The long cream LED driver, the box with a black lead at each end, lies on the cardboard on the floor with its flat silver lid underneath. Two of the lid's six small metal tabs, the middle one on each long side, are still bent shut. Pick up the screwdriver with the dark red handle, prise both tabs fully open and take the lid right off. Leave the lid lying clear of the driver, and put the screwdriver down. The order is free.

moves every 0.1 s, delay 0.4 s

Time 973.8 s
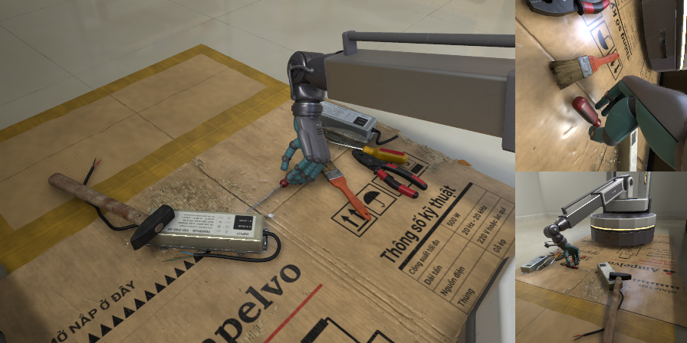C543 R518649414451587488561524425030t512515622i521562623m501558623r487552620l472554607e536589419

R500497500
hold
R500500500
hold
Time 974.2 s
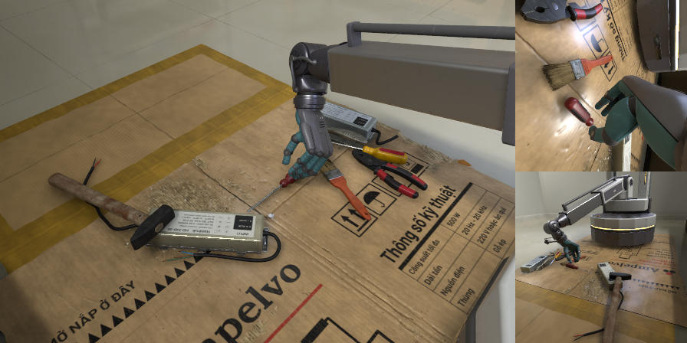C543 R518645414451587488562524425030t512515622i521562623m501558623r487552620l472554607e536585418

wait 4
R506503500
R512506500
R515508499
R514507499
R511507500
R506507500
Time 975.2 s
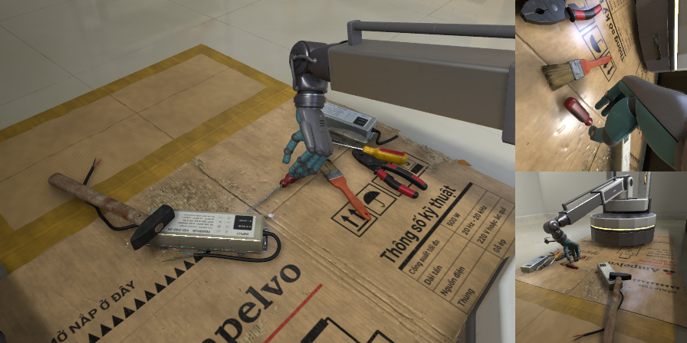C543 R520646414451587488561524425030t512515622i521562623m501558623r487552620l472554607e538586418

R502507500
R500507501
R498504502
R496501504
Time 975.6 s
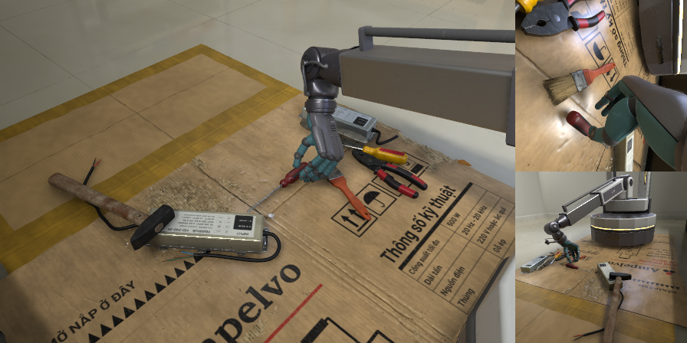C543 R525649414451586488561524425030t512515622i521562623m501558623r487552620l472554607e542589418

R495500505t501501500
R495500505
R496500505
R496500505
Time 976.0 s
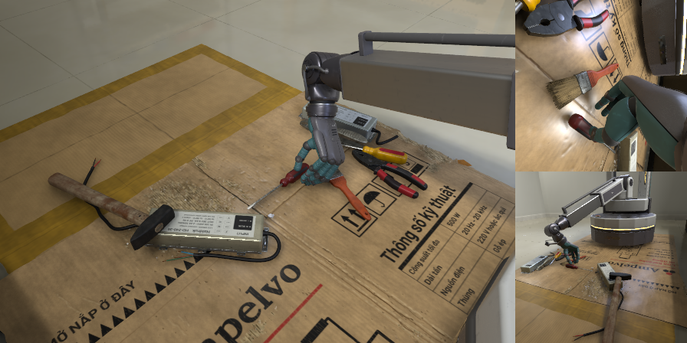C543 R525651414451587488561524425030t511515622i521562623m501558623r487552620l472554607e541590419

R496500505
R495500504
R495501504
R496500505
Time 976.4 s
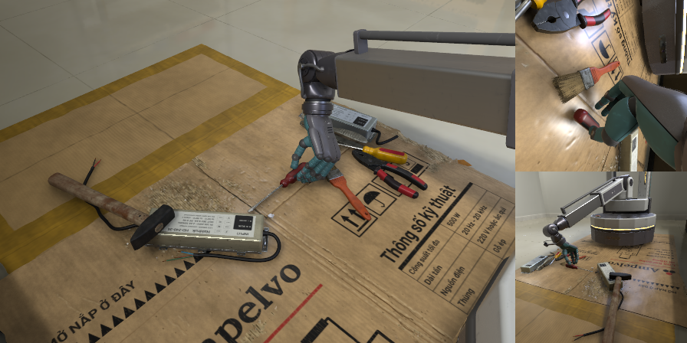C543 R523651416451587488562524425029t512516622i521562623m501558623r487552620l472554607e540590421

R497498504
R498494503
R498491501
R499489501
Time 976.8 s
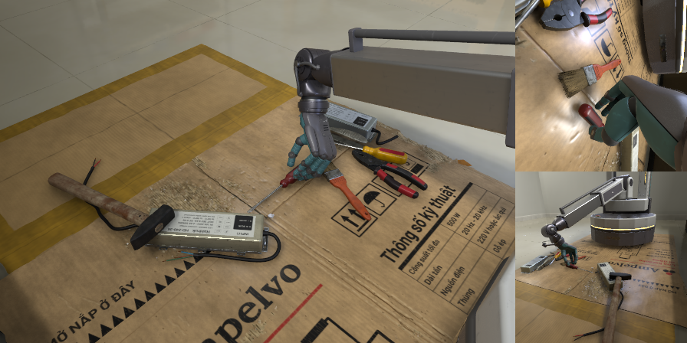C543 R521651418451587488562524425029t512516622i521562623m501558623r487552620l472554607e538590423

hold
R500497500
hold
hold
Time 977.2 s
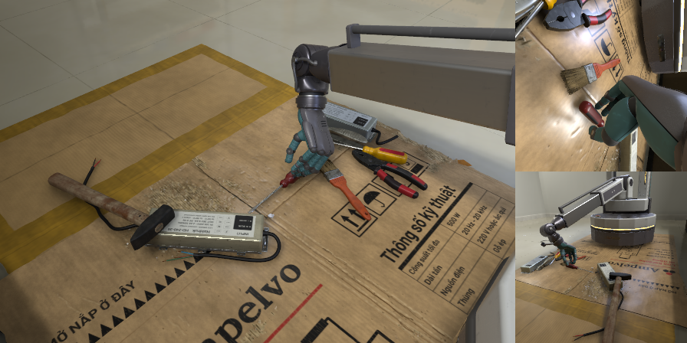C543 R520648419451587488562524425029t512516622i521562623m501558623r487552620l472554607e537588424

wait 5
R505501495
R510502490
R513503487
R512503487
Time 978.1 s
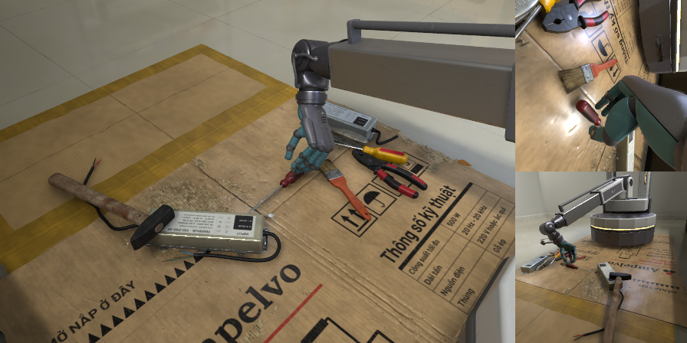C543 R520647419451587488562524425029t512516622i521562623m501558623r487552620l472554607e537587424

R509506490
R505508494
R502510498
R501509499
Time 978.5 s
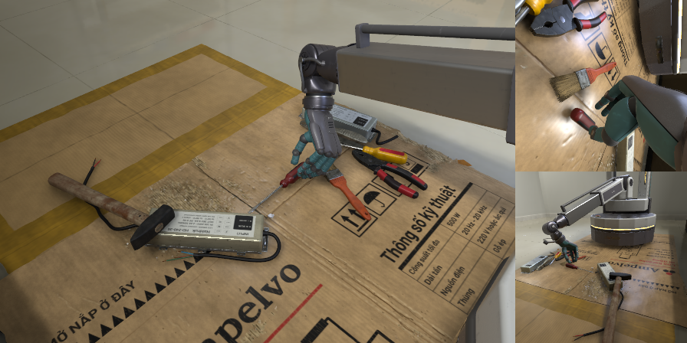C543 R524648415451587488561525425029t512516622i521562623m501558623r487552620l472554607e541587419

R500506500
Rt502500500
Rt504500499
Rt506499499
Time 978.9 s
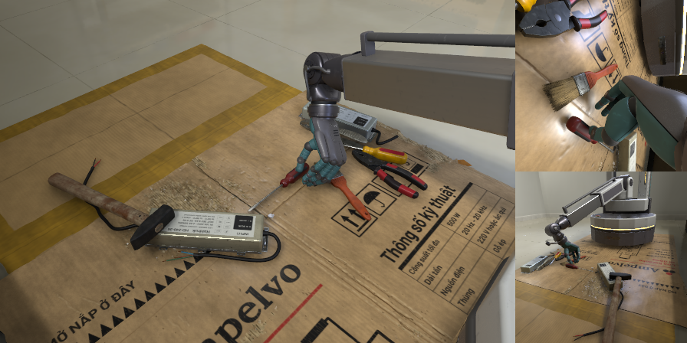C543 R526651413451586488561525425029t510516622i521562623m501558623r487552620l472554607e543590417

Rt507500499
Rt508502500
Rt508504501
Rt509505501
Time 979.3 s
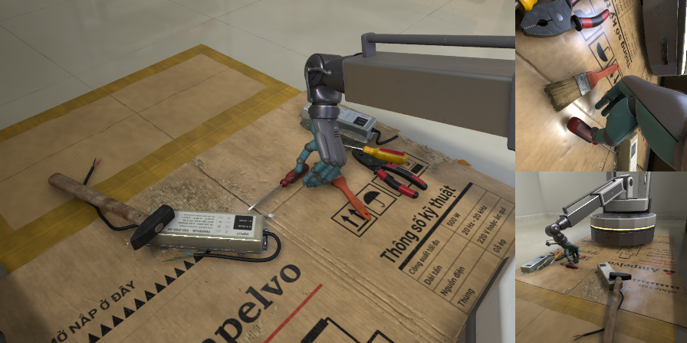C543 R526651413451586489561525425030t508515621i521562623m501558623r487552620l472554607e543590417

Rt509506501
Rt510505501
Rt511505500
Rt512505500
R499504501t512504499
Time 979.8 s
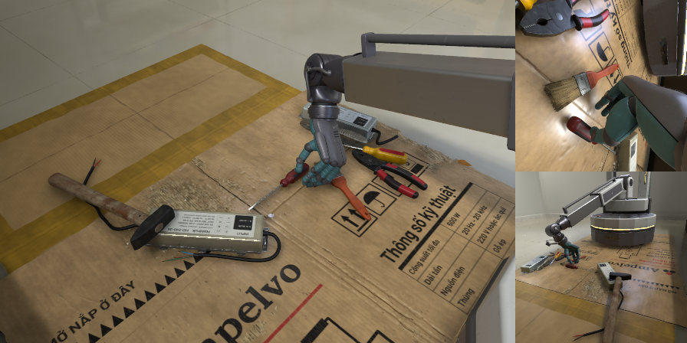C543 R526651413451586489561525425029t510516622i521562623m501558623r487552620l472554607e543590417

R498503503t513500500
R496503505t514497501
R495503505t514495501
R495503506t514496501
R495503506t513496500
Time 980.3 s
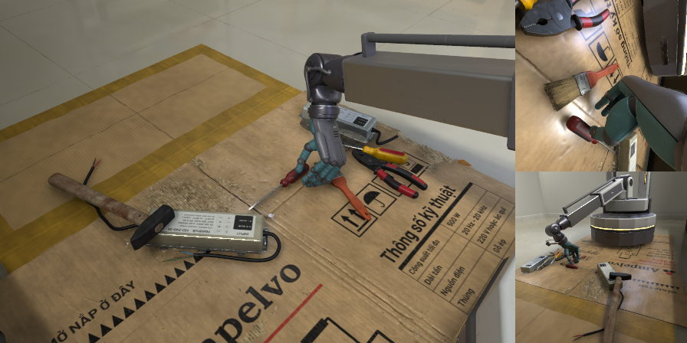C543 R525651413450586489562526425027t511517622i521562623m501558623r487552620l472554607e543590417

R495503506t511497500
R495504505t509498500
R496504506t506501500
R496504506t503505500
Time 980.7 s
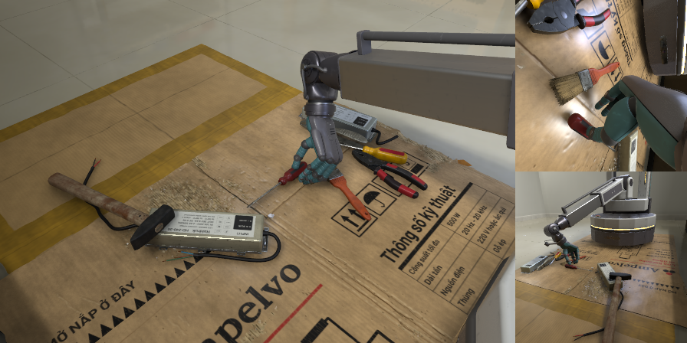C543 R523650415451586489562525425032t516513623i521562623m501558623r487552620l472554607e541590419

R496504505t500507500
R495501505t495507500
R496497504t493503499
R497492503t495500499
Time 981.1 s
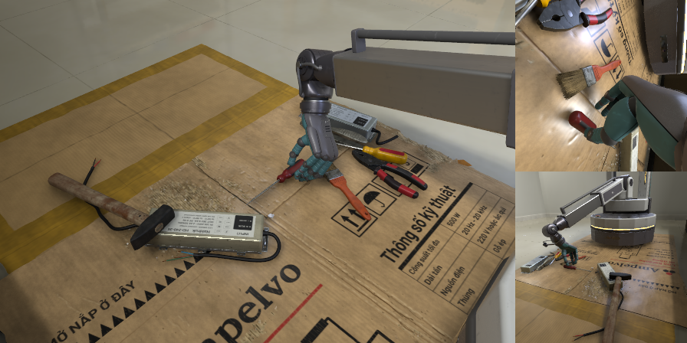C543 R522651418451586489562525425034t520511623i521562623m501558623r487552620l472554607e539591422

R499489501t496499499
R499487500
R499488500
Rt500499500
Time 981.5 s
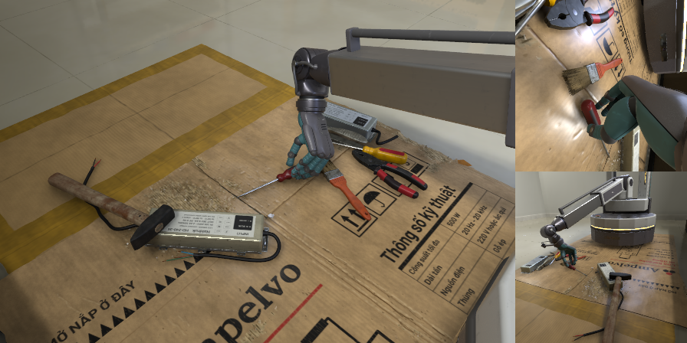C543 R520650419451587488562524425028t514517623i521562623m501558623r487552620l472554607e537590424

hold
hold
hold
hold
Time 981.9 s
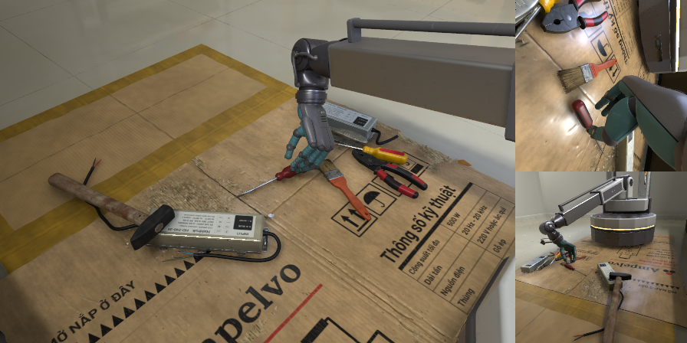C543 R520646419451587488562524425029t512516622i521562623m501558623r487552620l472554607e537586424

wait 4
R500499500500503500500t503511500i500507501m502510500r500513500l500512501
R500497500501507499500t503508500i500510501m501513500r500518501l500518501
R500495500501512498500t503503500i500513500m501513499r500520501l500519500
R499494500501516498500t501494500i500512500m502513500r500516499l499515499
R499493500501518498500t500490500i500512500m502513500r500510499l500514498
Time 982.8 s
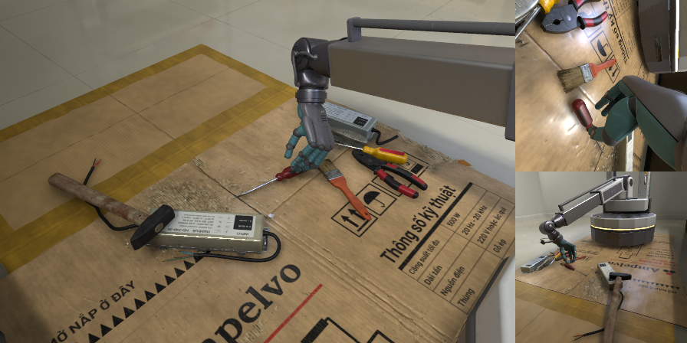C543 R520646419451587489560524424029t512517622i521563623m501560623r487555620l472556607e537586424

R499493499500519497500t500488500i500511500m501513500r500512499l501509498
R499493499500519497500t500488500i500511500m500512500r500513500l501509498
R498494500500519498500i500508499m500509500r500511500l500509497
R498494500500518498500
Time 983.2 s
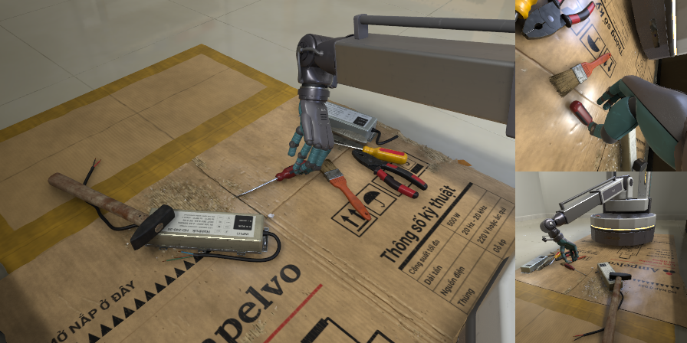C543 R519643420453588501544524413046t515518622i521578623m504577623r487577620l471578607e540583421

R498494500499518498500
R498494500499519498500
R498494500499519498500
R498495500499518498500
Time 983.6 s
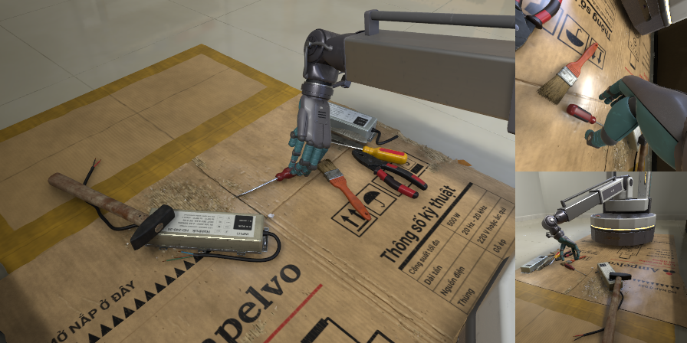C543 R519641420458590513520523405069t515506622i521589623m504590623r487590620l472590604e543580419

R499495500498518498500
R499496500498518498500
R498496500498519499500
R498496500498519498500
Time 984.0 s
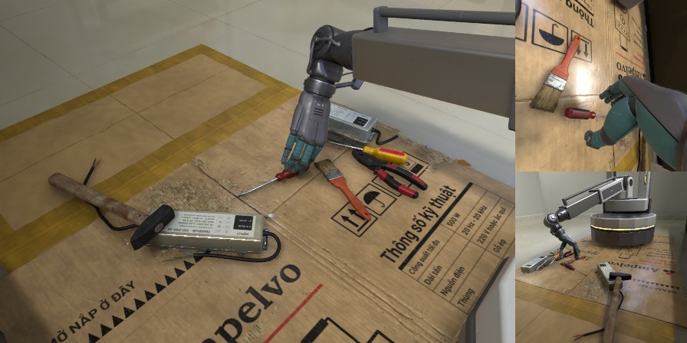C543 R518638420466591522494521402070t515506622i521590623m504590623r487590620l472591604e546578416

R498496500498518498500
R498497500498518498500
R498498500498518498500
R498498501498518499500
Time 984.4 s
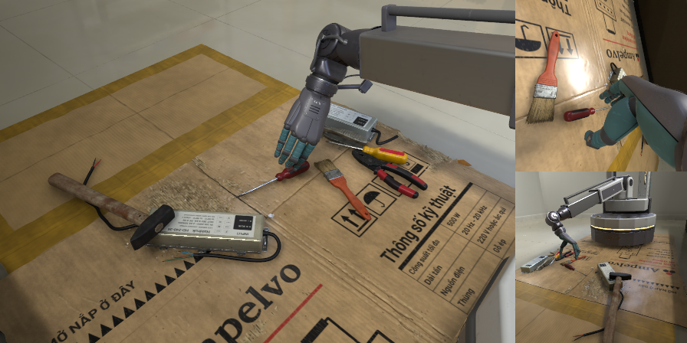C543 R518637421475593527468518407070t515506622i521590623m504590623r487590620l472591604e548576413

R498498501498519499500
R499499501498519499500
R499499501498518499500
R499499501498518500500
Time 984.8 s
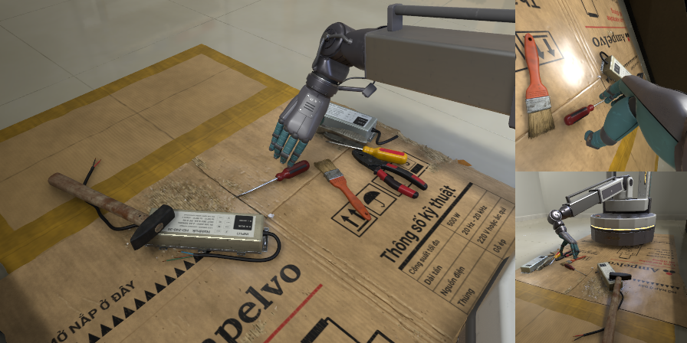C543 R518635421485595529445517418070t515506622i521590623m504590623r487590620l472591604e549575411

R499498501498519500500
R499498502498519501500
R499499502498518501500
R499499502498518502500
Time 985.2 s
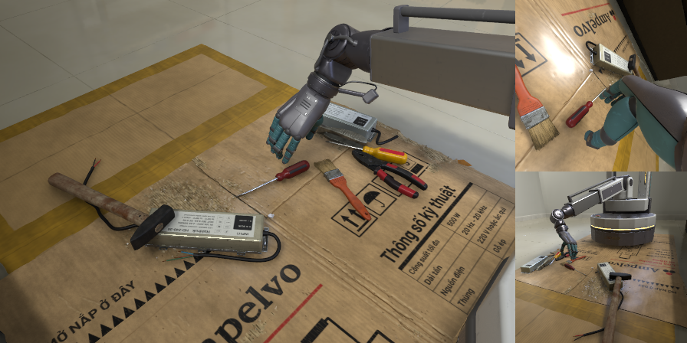C543 R517635422494596529425515435070t515506622i521590623m504590623r487590620l472591604e551575407

R499499502498518502500
R500499502498519502500
R500499502498519503500
R500499502497518503500
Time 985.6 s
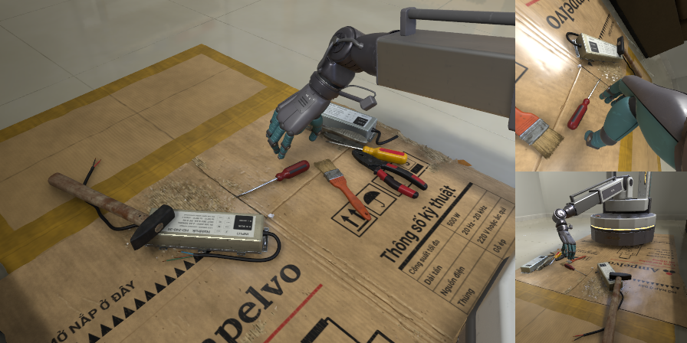C543 R517634422500596526410512457070t515506622i521590623m504590623r487590620l472591604e552574404

R501499502497518503500
R501500502497518504500
R501500502496518504500
R501500502496518504500
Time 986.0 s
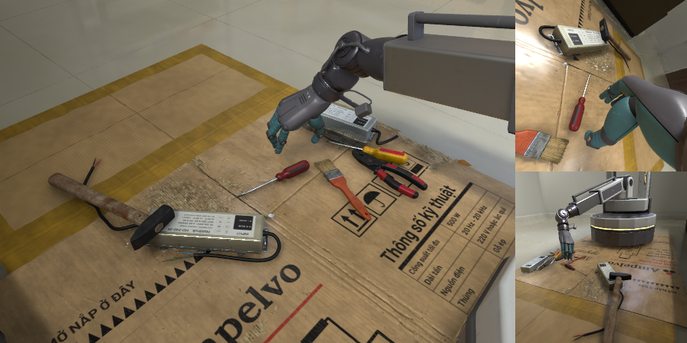C543 R517634423503597522402507482070t515506622i521590623m504590623r487590620l472591604e554574400

R501500502496517505500
R501500502495517505500
R501501503495517505500
R502502503495518504500
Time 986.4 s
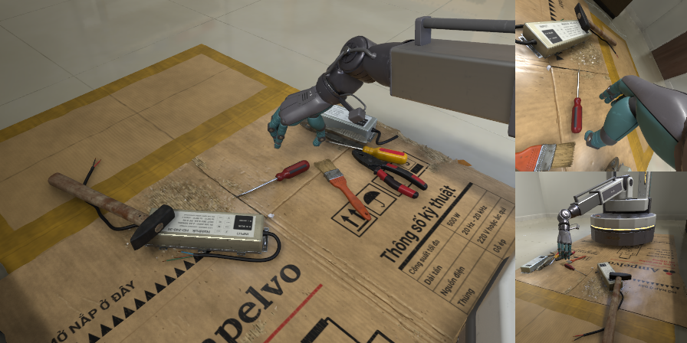C543 R518634424503599516400502509070t515506622i521590623m504590623r487590620l472591604e556575397

R502503502495518504500
R502505502495517504500
R502508502496517504500
R502511503496518503500
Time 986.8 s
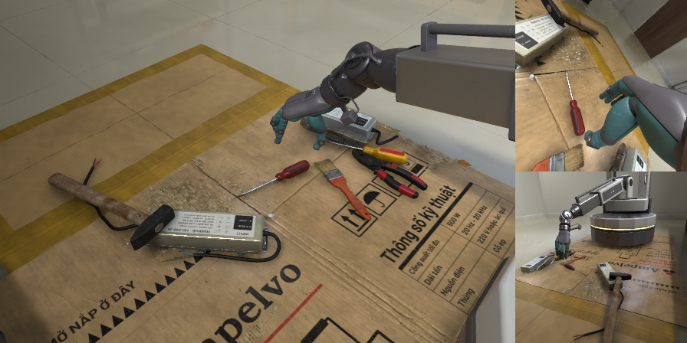C543 R518634424499600508406496533070t515506622i521590623m504590623r487590620l472591604e558577394

R502513503496517502500
R502512503496514501500
R502510502498509501500
R501506501499505500500
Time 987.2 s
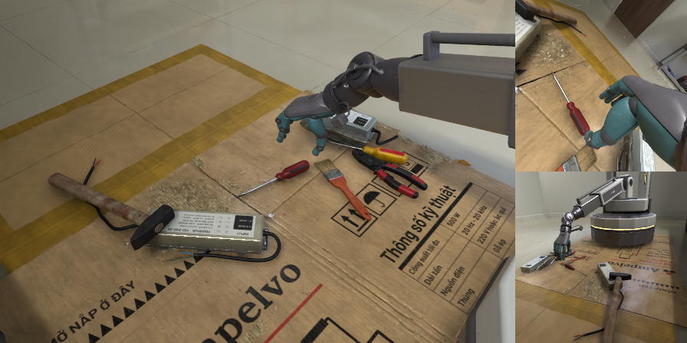C543 R519637425495600502418494557070t515506622i521590623m504590623r487590620l472591604e558580391

hold
hold
hold
R500507500
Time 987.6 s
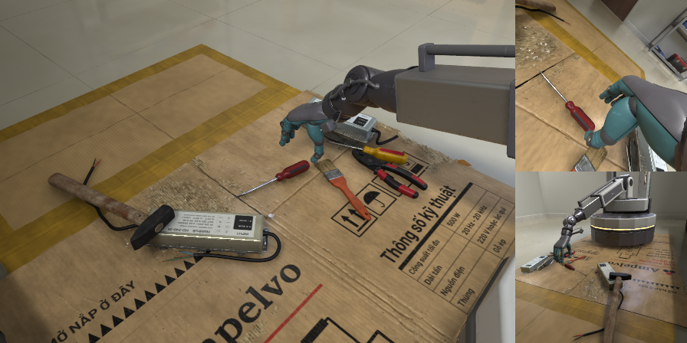C543 R519641426493600499427496568070t515506622i521590623m504590623r487590620l472591604e558583390

R500514500
R500518500
R500518500
R500518501
R499516502
